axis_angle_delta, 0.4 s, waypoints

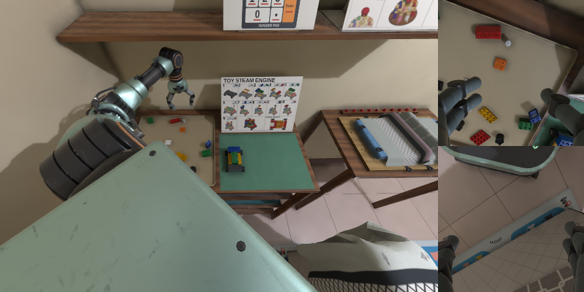R 103 -330 557, 0 0 -100, 97 26 0, 126, tips 0 -75 146, 12 74 147, -12 74 147. L 431 627 986, -1 0 -100, 88 -48 -1, 73, tips 0 46 145, 12 -44 146, -12 -45 146. Base. Head 44 56. Camera 102 51 1554, 40 39 -83, 69 -72 0

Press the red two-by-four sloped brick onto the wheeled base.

right position: 0.0 0.0 0.0; rotation: 0.98 -0.19 -0.02 0.1; thumb: 0.0 0.0 0.0; index: 0.0 0.0 0.0
left position: -1.7 10.1 -0.1; rotation: -0.03 -0.07 1.00 2.8; gripper: 7.4; thumb: 0.0 0.1 0.0; index: 0.0 -0.1 0.0; middle: 0.0 -0.1 0.0
base: 0.0 0.0 0.0
head: -0.1 0.0
